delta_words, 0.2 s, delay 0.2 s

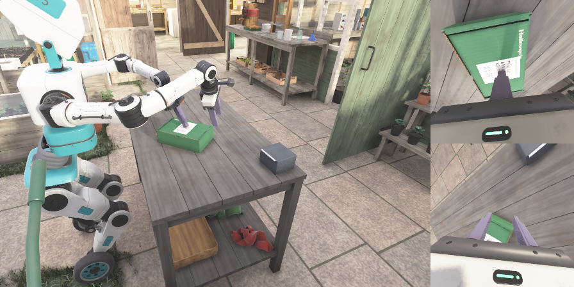R 11 489 980, 17 91 37, -19 40 -90, 60. L -149 599 1116, 38 92 -6, 40 -11 91, 0. Base. Camera 689, 0 54 84, 100 -1 0

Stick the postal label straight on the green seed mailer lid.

R right 1 down 1 tipaway 0 L left 1 up 10 near 2 tipaway 0 open 1 B500500500
